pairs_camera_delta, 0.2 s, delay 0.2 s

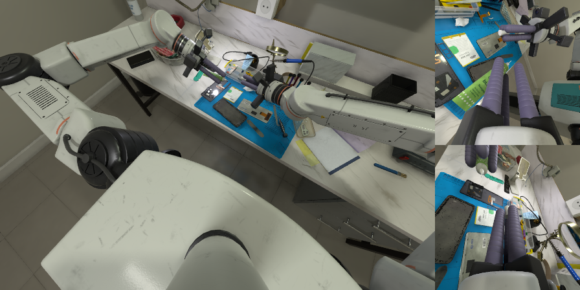R 112 -259 578, -57 -56 60, -13 -66 -74, 9. L 14 -263 557, 82 49 30, 30 8 -95, 24. Camera 566, 0 -39 -92

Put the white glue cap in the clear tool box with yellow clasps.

R: position x=+25 y=-18 z=+23 rotation rx=-9.4 ry=+8.4 rz=+12.1 grip=-9 | L: position x=+0 y=+0 z=+0 grip=-11
